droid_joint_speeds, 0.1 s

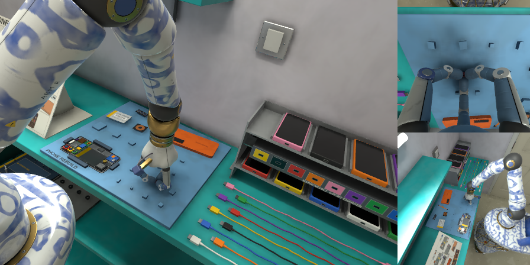R joints 51 34 37 124 -38 33 -46, 414 -121 822, 0 0 -100, 50 87 0, 6, tips 0 -11 133, 10 6 133, -9 5 133. Torso joints 504. Base. Camera -34 -390 1375, 76 30 -57, 47 -87 17

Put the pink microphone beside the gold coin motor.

[0.00, 0.00, 0.00, 0.00, 0.00, 0.00, 0.00, 1.00, 0.000, 0.000, 0.000, 0.010, 0.004, 0.001, -0.017, 0.003, 0.001, 0.000, 0.000, 0.000, 0.00]
